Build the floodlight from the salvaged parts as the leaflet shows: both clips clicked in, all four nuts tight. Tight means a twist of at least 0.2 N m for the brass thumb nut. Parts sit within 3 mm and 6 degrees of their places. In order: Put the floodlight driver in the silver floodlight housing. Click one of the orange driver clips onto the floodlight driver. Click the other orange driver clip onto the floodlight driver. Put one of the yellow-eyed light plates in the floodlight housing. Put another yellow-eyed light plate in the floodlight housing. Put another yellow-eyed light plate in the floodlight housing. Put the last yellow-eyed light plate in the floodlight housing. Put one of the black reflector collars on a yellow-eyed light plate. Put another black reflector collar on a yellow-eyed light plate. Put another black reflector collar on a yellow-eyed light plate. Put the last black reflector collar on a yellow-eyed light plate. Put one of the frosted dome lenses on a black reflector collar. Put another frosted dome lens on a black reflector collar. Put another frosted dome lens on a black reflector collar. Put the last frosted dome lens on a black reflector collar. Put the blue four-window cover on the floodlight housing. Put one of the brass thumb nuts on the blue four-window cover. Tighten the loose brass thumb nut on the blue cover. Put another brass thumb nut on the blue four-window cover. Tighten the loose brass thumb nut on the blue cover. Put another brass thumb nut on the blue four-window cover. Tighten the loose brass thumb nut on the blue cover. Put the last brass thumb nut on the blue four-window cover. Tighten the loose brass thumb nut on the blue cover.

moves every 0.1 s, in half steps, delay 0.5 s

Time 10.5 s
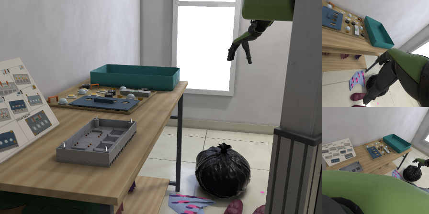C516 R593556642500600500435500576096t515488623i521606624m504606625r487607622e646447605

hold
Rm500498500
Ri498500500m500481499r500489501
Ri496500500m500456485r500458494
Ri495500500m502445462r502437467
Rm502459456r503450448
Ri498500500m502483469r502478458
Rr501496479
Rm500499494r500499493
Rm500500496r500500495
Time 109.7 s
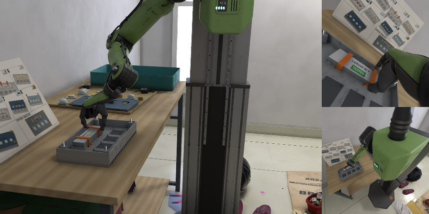C516 R442599530493599507402492519032t515515624i515578625m506545563r490543556e459533593

Rm500499505r500499505
Rr500499504
Rt500508500i500491500m500499502
Rt500512500i500488500
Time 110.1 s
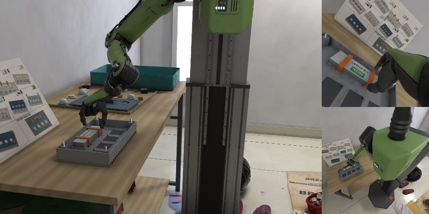C516 R442598530492599507402491518031t515515624i515578625m506545568r490542560e458532593

Rt500512500i500488500
Rt501503499i501496499
Rt501508498i501491498m500500498r500500498
Rm500500497r500500497
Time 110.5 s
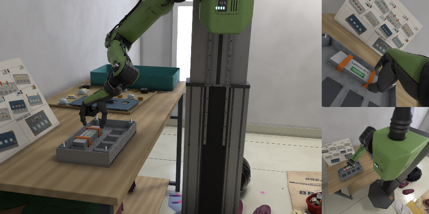C516 R442598530492599507402491518030t515516624i515578625m506544574r490540565e458533593

Rt500507499i500493499m500500497r500500497
Rt499497501i499504501m500500502r500500502
Rt500498501i500501501m500500502
Rt499496501i499505501
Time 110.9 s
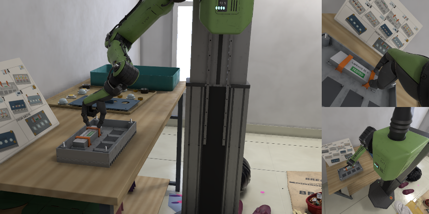C516 R442598530492599507402491518013t515527624i515565625m507543574r490540566e458533593

Rm499501501
R499504502
R499508502
R500510500
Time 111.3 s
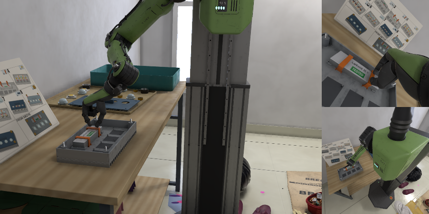C516 R442598530492599507402491518005t515532623i516561624m507543573r490540564e458533593

R499512502501502498500t501499501
R496514503t501498501
R495516502501500498500t501502500i501493499m500499499r500500499
R492518502t502506499i502488497m500500497r500500497
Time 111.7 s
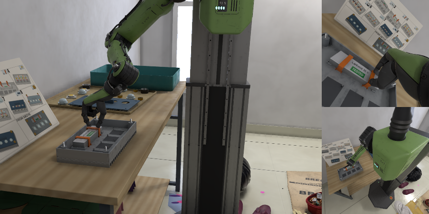C516 R442598530492599507402491518010t515529624i515564625m506544574r490540566e458533593

R491518504t502509498i502485496
Rt502507499i502489497m500500497r500500497
Rt502492503i499508503m500500502r500500503
Rt502488503i498512503m500500502r500500503
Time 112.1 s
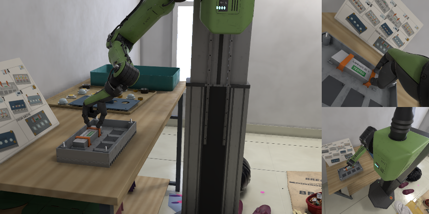C516 R443598529493600506402492519007t514533623i515566625m506544575r490540566e459534593

Rt502486504
Rt503485504i498511502m500500501
Rt503485505i498511503
R497504498500500500500t504483505i498511503
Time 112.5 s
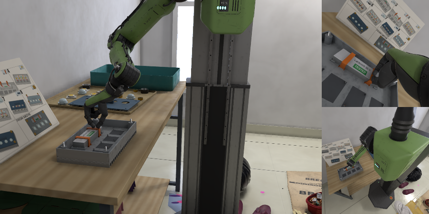C516 R444599529494600506402493518000t513539621i517553622m506544571r490540563e459534593

Rt504481505
Rt504481503i499508501
Rt504481503
Rt504481503
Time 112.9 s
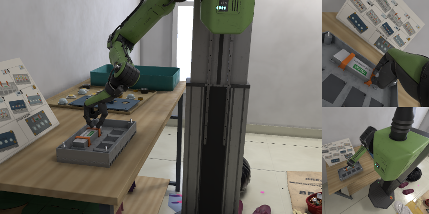C516 R444599529494600506402493518000t514537622i516559624m506544574r490540566e459534593

R496504500t504474502i499506500
R496492500501500503500t505463500i500515499
R497478501t500482499i500512499
R502466501500500504500t497502498i500506499
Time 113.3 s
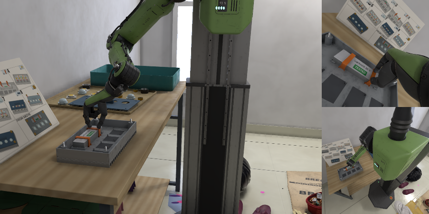C516 R444598529494600506402493518007t514534624i515568626m506544574r490540566e459534593

R503462502501500507500t496511500i500498500
R503468502
R500478500500500504500t499504500
R498488499
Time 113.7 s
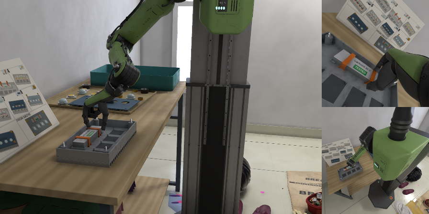C516 R443597529493600506402492518041t519505625i514579626m506544574r490540566e458533592

hold
hold
hold
B500500496
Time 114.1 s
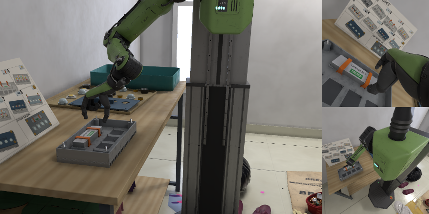C516 R444590529489599506402488518033t515513625i515580625m506544574r490540566e456531592

B500500486
B500500473
R501500503 B500500460
B500500449
R501500503 B500500440
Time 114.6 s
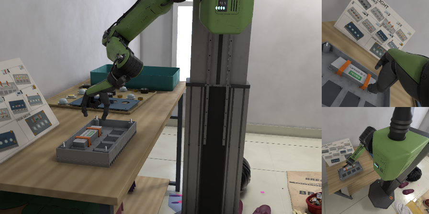C516 R444589529488599506402488518032t515514624i515579625m506544574r490540566e455530592

B500500433
B500500427
B500500424
B500500423
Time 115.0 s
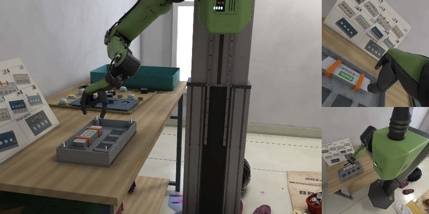C516 R440590540489599507404488527032t515514624i515579625m506544574r490540566e458530604

B500500424
B500500428
R500500500 B500500434
B500500441
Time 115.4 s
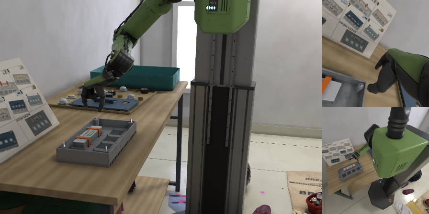C516 R436590565491599509412488546032t515514624i515579625m506544574r490540566e467530624

B500500450
B500500461
B500500474
R499498497 B500500487
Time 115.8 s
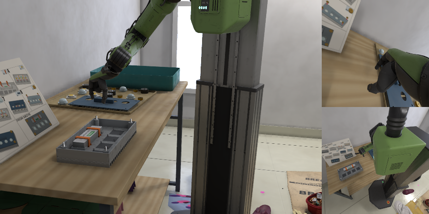C516 R437590592493599511424488564032t515514624i515579625m506544574r490540566e480530643

hold
R499500497
hold
hold
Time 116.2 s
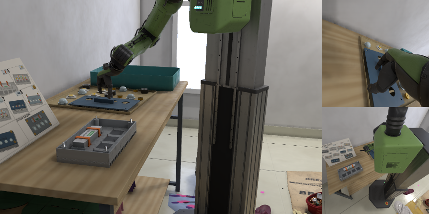C516 R441590609494599512434488574032t515514624i515579625m506544574r490540566e489530652

R499500502
R488502509501496503500
R476504519504494505500
R463506530506490506500
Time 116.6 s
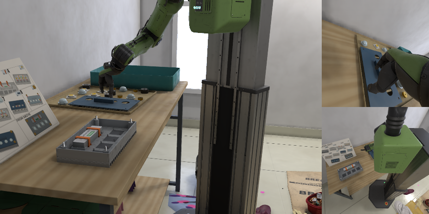C516 R441590610495599512435488575032t515514624i515579625m506544574r490540566e489530652

R454508538507488508500
R444510547506484510500
R437508552506484510500
R433506554507484508500
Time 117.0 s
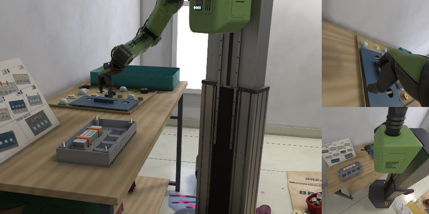C516 R438590612493599513433486573032t515514624i515579625m506544574r490540566e488528654

R433504554508482507500
R433502559508482507500
R435500560506484506500
R435498560504486505500
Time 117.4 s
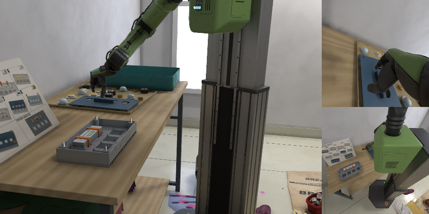C516 R426592622485597516427478565032t515514624i515579625m506544574r490540566e481517658

R434498562503486502500
R436498563503486499500
R440498567502486497500
R446498573498486495500
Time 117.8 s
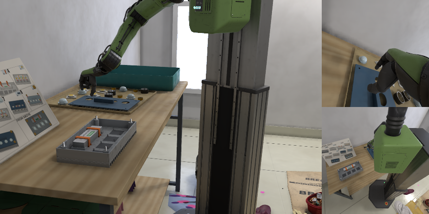C516 R411593635478596519421471554032t515514624i515579625m506544574r490540566e471504658

R451500576496488491500
R458498580495488488500
R467496585492490486500
R475488587490490485500
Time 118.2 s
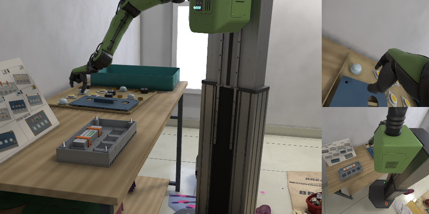C516 R397593648476595518415471544032t515514624i515579625m506544574r490540566e464495656

R482480586490490485500
R488470583492490486500
R497462580492490486500
R504452575491490488500
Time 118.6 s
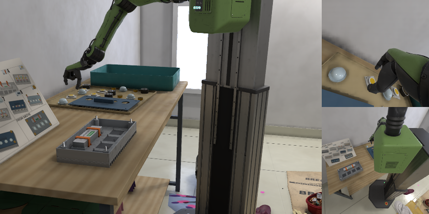C516 R388593665483598512409480537032t515514624i515579625m506544574r490540566e460490654

R511446570490492490500
R515444563491492491500
R519444556493494492500
R518446546495496493500
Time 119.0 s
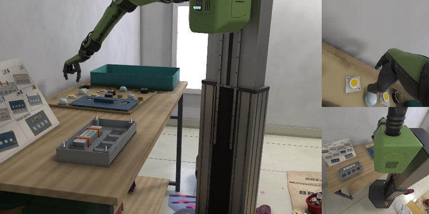C516 R385587684493600504405492531032t515514624i515579625m506544574r490540566e461491655

R518452537496496495500
R518458530497496496500
R516466525497496496500
R514472519
